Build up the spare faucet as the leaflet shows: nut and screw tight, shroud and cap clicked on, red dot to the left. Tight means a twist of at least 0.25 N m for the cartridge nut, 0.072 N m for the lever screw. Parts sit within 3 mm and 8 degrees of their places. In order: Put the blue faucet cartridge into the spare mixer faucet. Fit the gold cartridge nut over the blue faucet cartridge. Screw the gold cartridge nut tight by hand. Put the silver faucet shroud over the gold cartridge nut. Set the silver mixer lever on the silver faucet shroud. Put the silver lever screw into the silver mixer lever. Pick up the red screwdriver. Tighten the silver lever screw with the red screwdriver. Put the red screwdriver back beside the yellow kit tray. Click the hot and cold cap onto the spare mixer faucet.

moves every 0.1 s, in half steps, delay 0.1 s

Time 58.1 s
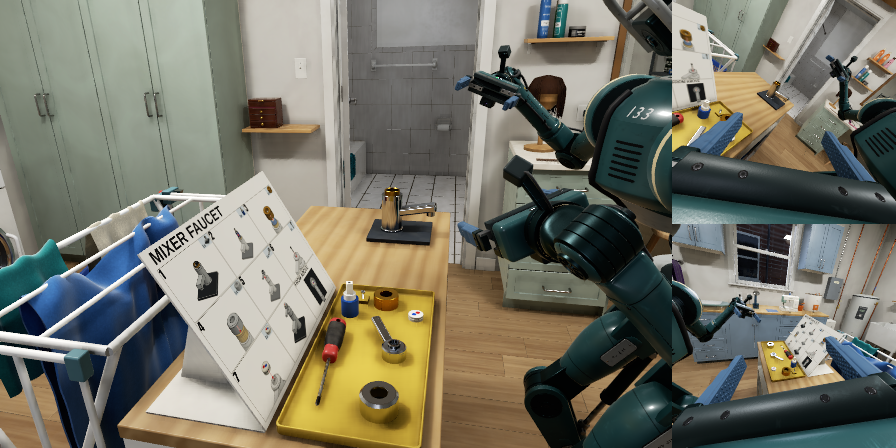C521 R584531530447508416419466548110e670578582 L560560410490519598593466516110e619601352

hold
R500496500 L500496500
R500484500e500484500 L500484500e500484500
R500468500e501468498 L500468500e502468501
R500456500e500456500 L500456500e500458500
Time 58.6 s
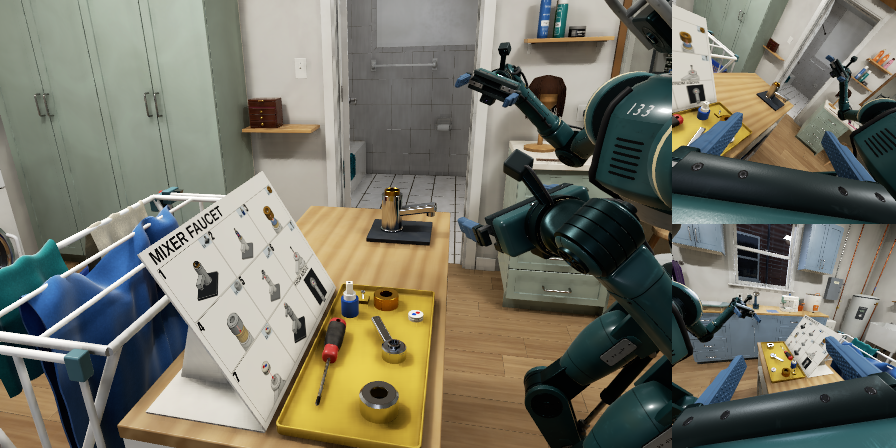C521 R584526530447508416419466548110e669574582 L560555410490519598593466516110e619597352

R500450500e498450504 L500448500e495454497
R500450500e498452504 L500450500e496454495
R500458500e500460500 L500460500e501460498
R500460500e500462500 L500462500e500462500
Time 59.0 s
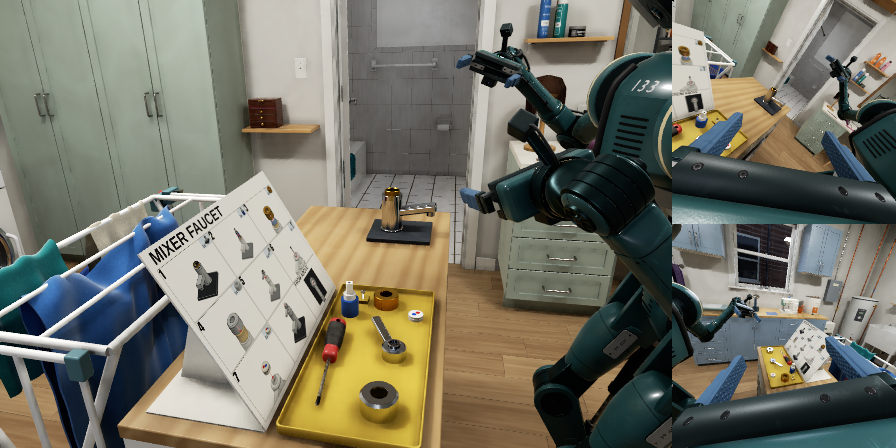C521 R584517530447508416419466548110e669563582 L560545410490519598593466516110e618587351

R500462500e500462500 L500462500e500462500
R500464500e501464498 L500464500e502462501
R500462500e500462500 L500462500e502460501
R500464500e501462498 L500464500e504462502
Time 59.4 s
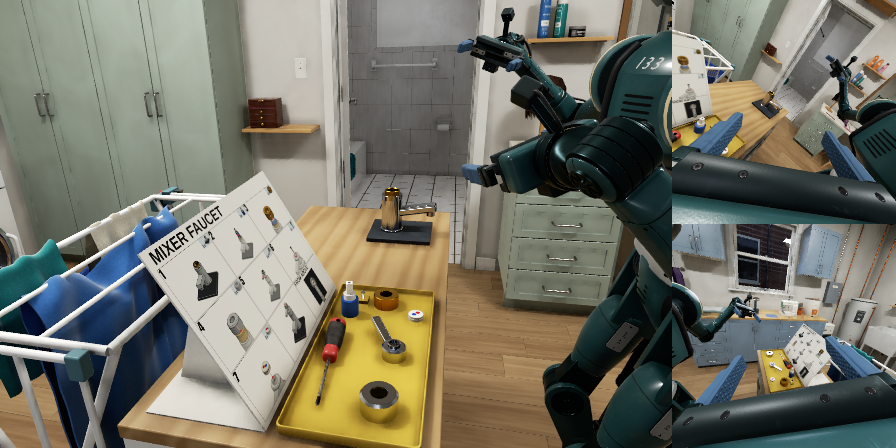C521 R584508530447508416419466548110e669555582 L560537410490519598593466516110e618578351

R500476500e503472495 L500476500e508470507
R500490500
L500498500
hold
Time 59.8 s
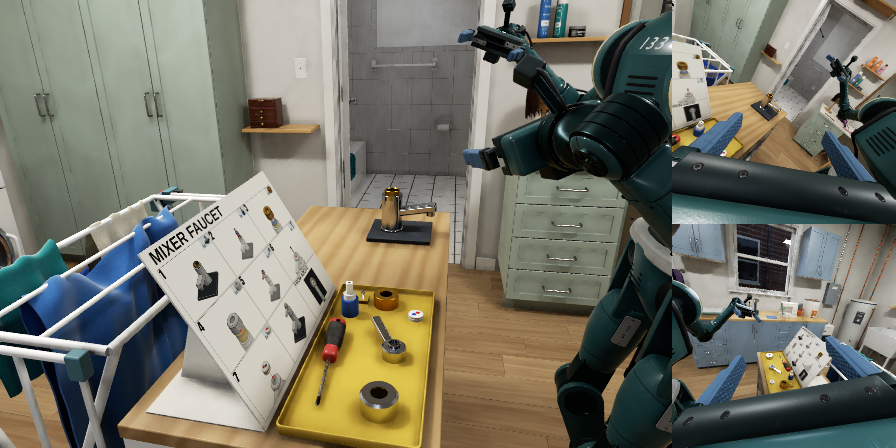C521 R584505530447508416419466548110e670551582 L560534410490519598593466516110e619575352

hold
hold
hold
B501503500
B502507500
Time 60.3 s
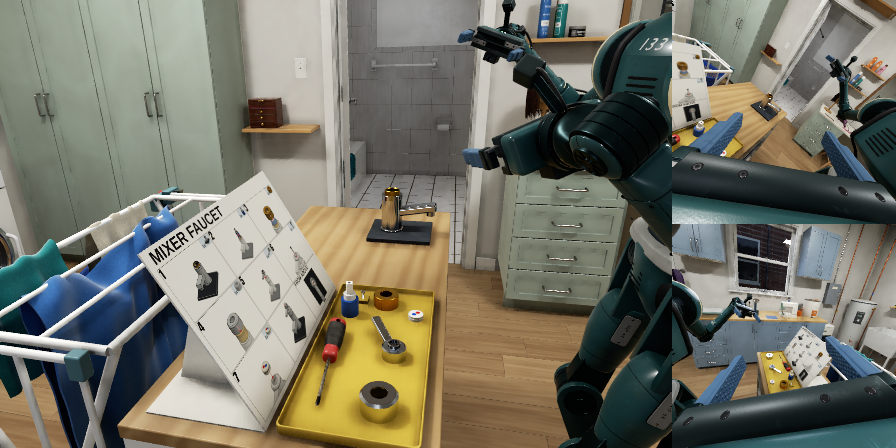C521 R584505530447508416419466548110e669551581 L560533409490519598593466516110e619575352

B503511500
B504515500
B505519501
B506522501
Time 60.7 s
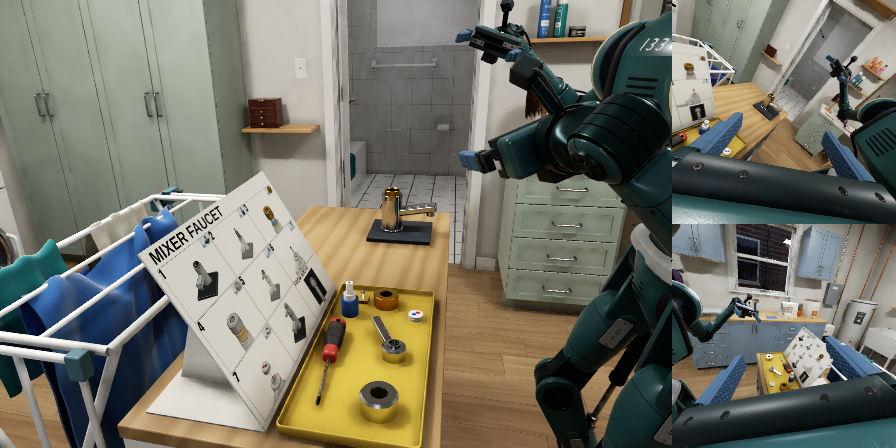C521 R581505524447508415419466548110e666551576 L557533404490519598593466516110e615574346

B508526500
B509529500
B509531501
B509533501
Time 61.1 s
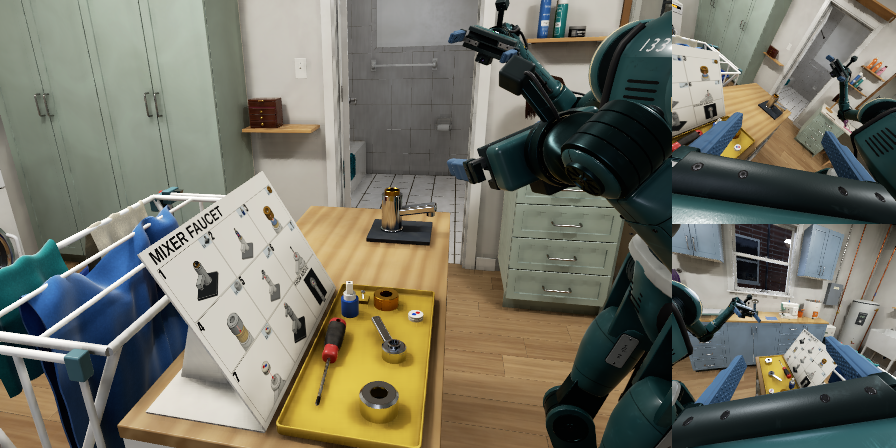C521 R574505513447508415419466547110e659551564 L550533392490519598593466516110e609574334

B510535500
B510536500
B510537501
B510537501
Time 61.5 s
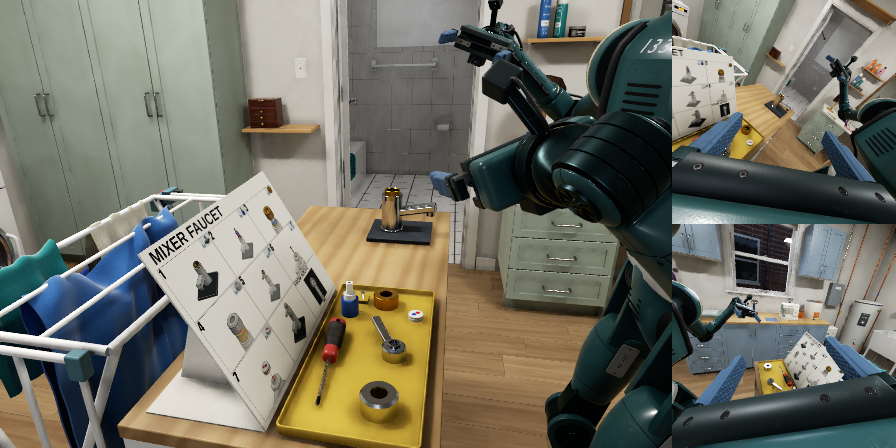C521 R566505498447508415419466547110e651551550 L542533377490519598593466516110e601574320

B510536501
B510535501
B510534500
B510532500
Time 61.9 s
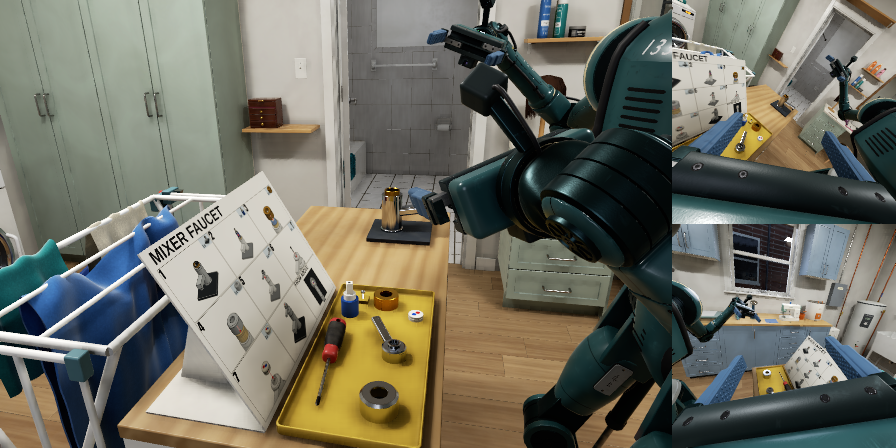C521 R557505484448508415419466547110e642551535 L534533363490519598593466516110e593574305

B509530501
B507527501
B506524500
B506520500
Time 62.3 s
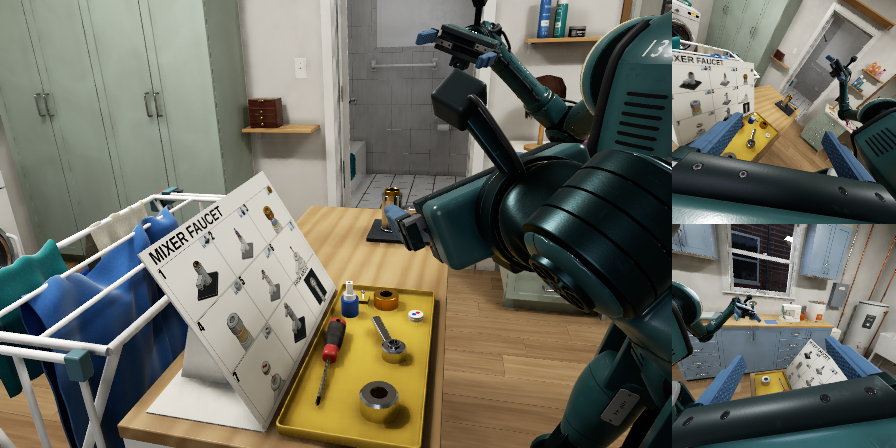C521 R551505472448508415419466547110e636551524 L527533351490519598592466517110e587574294

B505517500
B504513500
B502508500
B501504500
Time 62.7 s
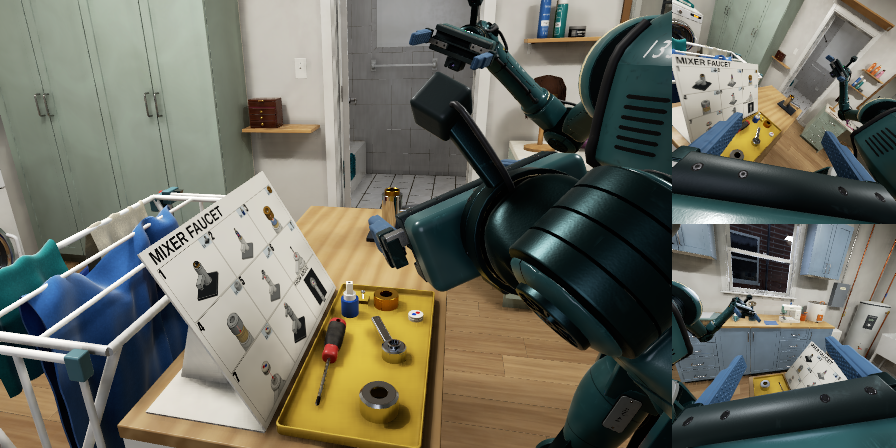C521 R548505467448508415419466547110e632551519 L524534346490519598592466517110e583574289

hold
hold
hold
R496506498499500497500
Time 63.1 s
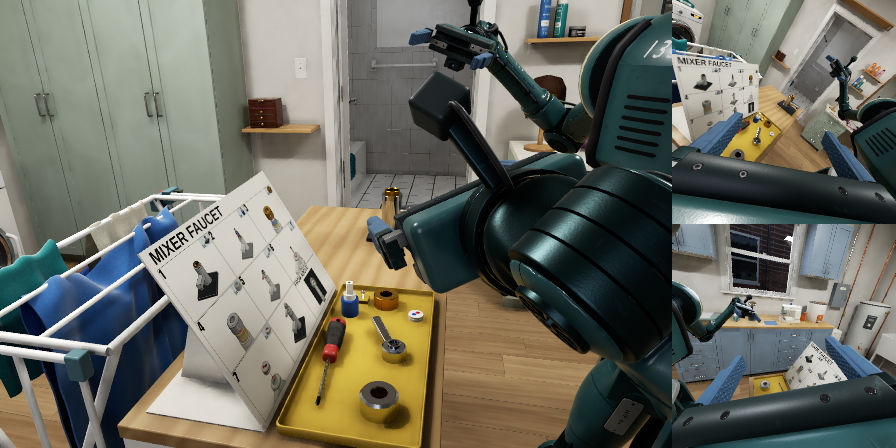C521 R548505467448508415419466547110e632551519 L524533346490519598592466517110e583574289

R479532497493502476500
R458562493487504452500
R451574489485506444500
R453574486487508445500
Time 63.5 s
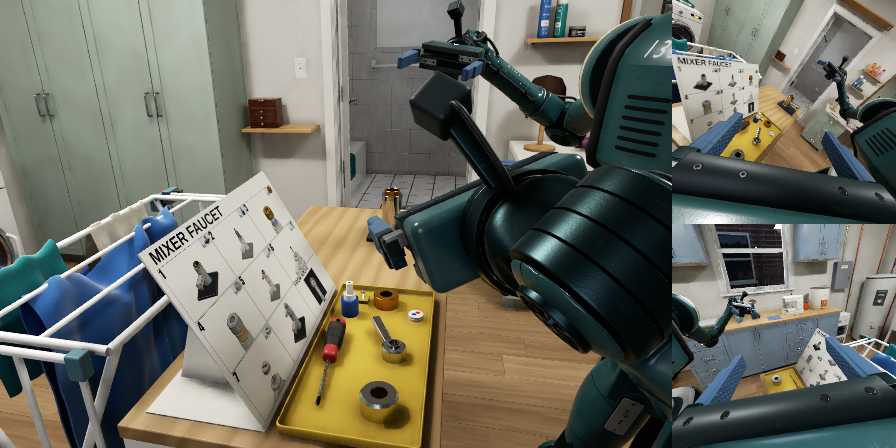C521 R540516465449516416414495551110e633545521 L524533346490519598592466517110e583574289

R461568483488506450500
R467562482493506455500
R469560478494506456500
R470558475495506459500
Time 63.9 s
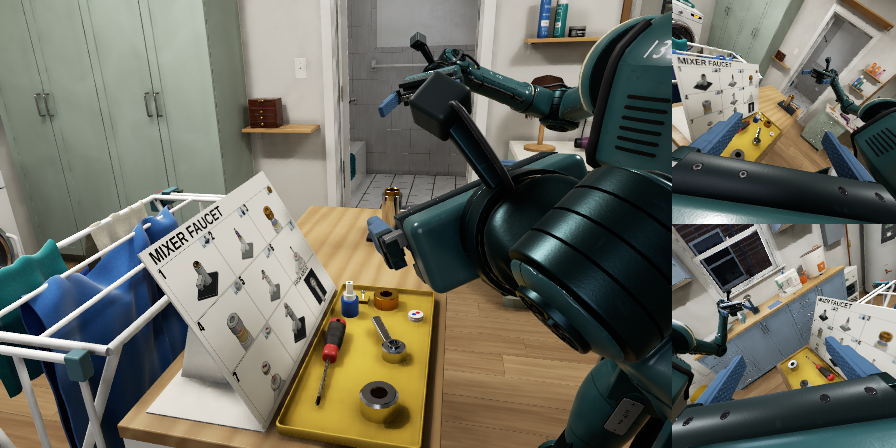C521 R532531462453528416421529554110e627540524 L524533346490519598592466517110e583574289

R471558473497506460500
R473560474498508458500
R477560471501510457500
R480560471504510459500
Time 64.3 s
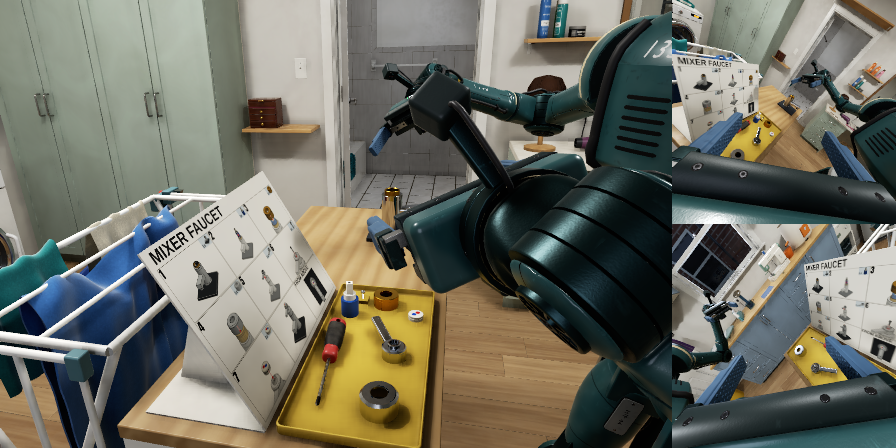C521 R526544456459541418438553558110e617543522 L524533346490519598592466517110e583574289

R480558469505510462500
R483554473504510463487
R487544477505508471500
R490536481506508476474
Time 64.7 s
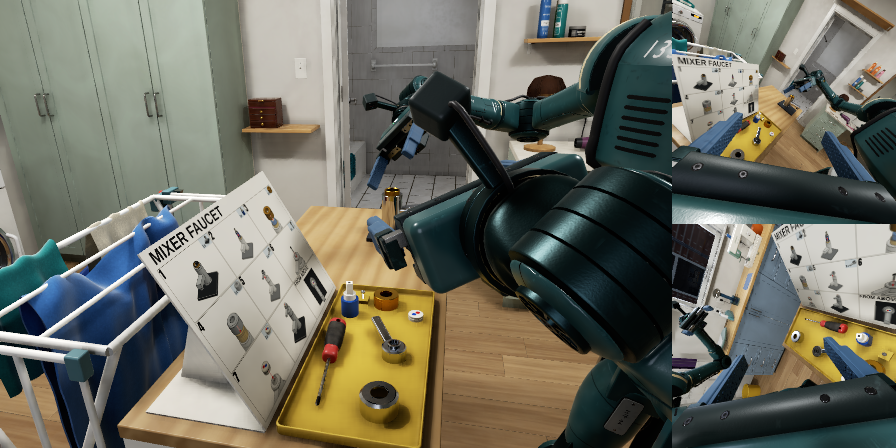C521 R523556450466553422459566563097e608545520 L524533346490519598592466517110e583574289

R492532485505508478500
R492530485506508481474
R492532485506508481500
R493532483506508481479
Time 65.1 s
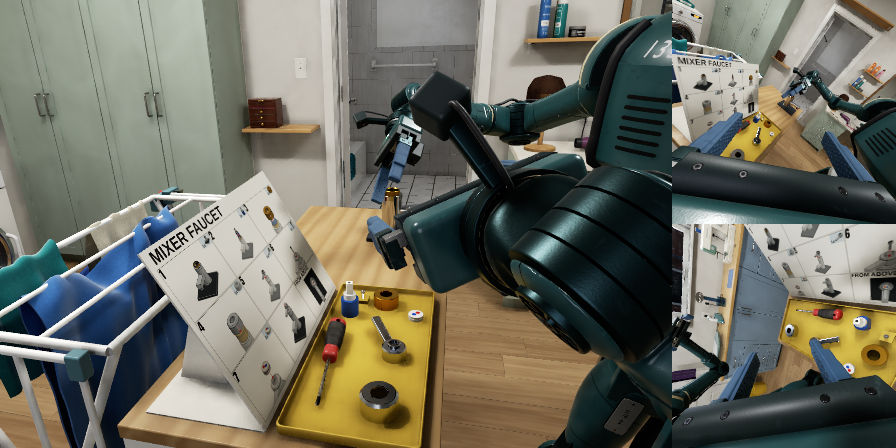C521 R521564446471562427476569568058e602547518 L524533346490519598592466517110e583574289

R495532484508508481500
R494532485509508480500
R493542483513512475500
R491550479517518473500
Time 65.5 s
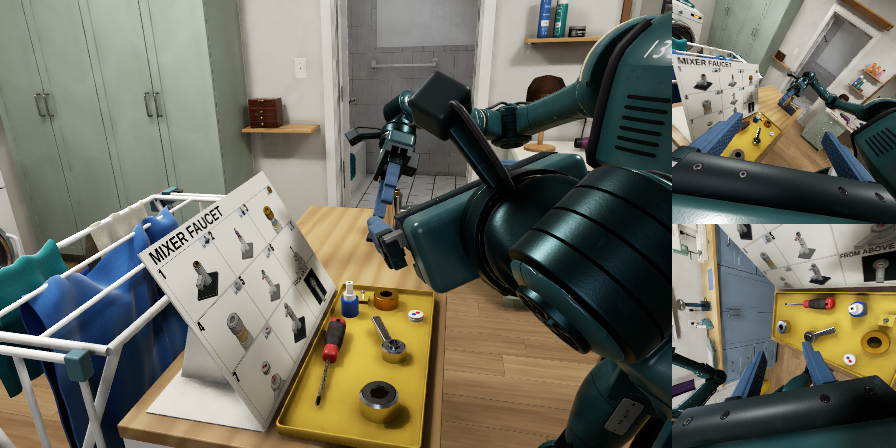C521 R519572443477571434491566574050e596547515 L524533346490519598592466517110e583574289

R491552479519520474500
R493550483521520475500
R493548487522522476500
R494548490523522478500
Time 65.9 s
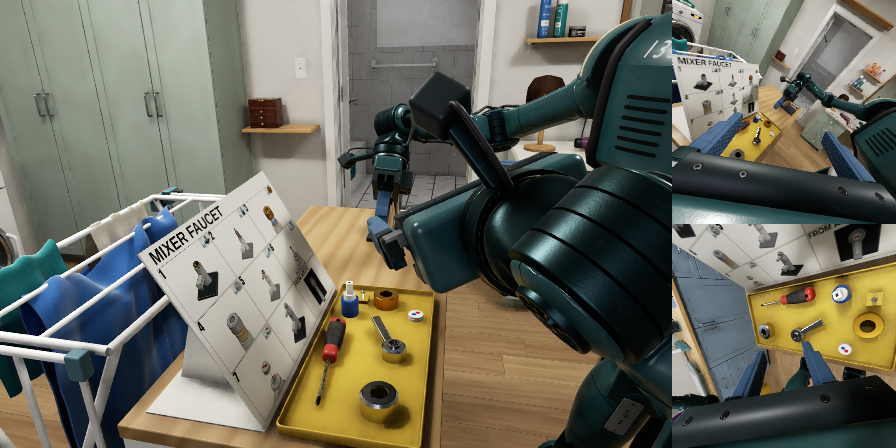C521 R517585438483586451519552584050e587548509 L524533346490519598592466517110e583574289

R493544492526524482500
R493542496526524485500
R490538501527526488500
R490536506528526490500
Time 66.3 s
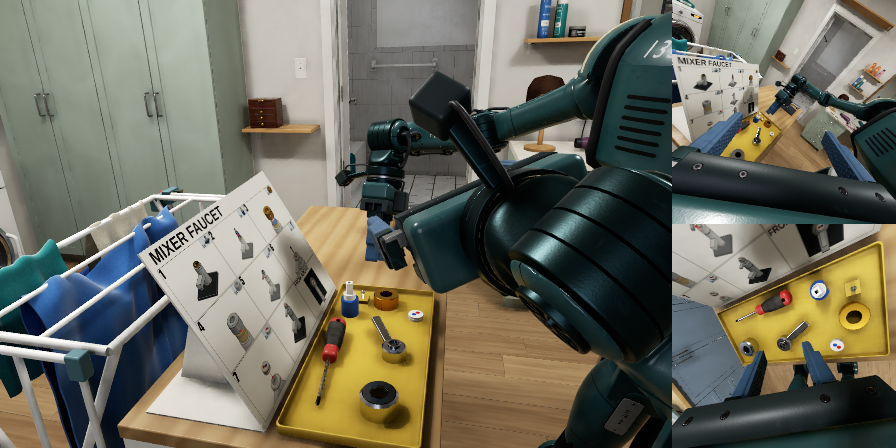C521 R516593438486594469538534586050e579549503 L524533346490519598592466517110e583574289

R489532508528526495500
R487530511530528498500
R484526516531528501500
R481520522529528505500
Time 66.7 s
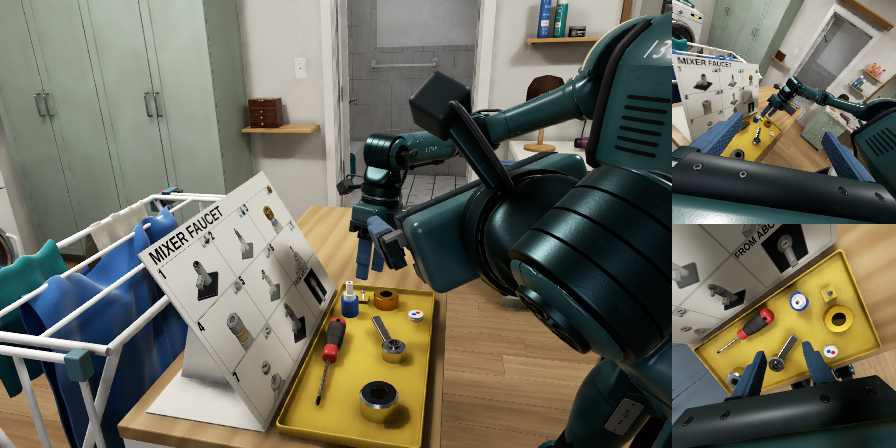C521 R512600441484599498559511580050e572549497 L524533346490519598592466517110e583574289

R482516524529528509500
R479510525529528514500
R479506525528526515500
R480504523526524514500
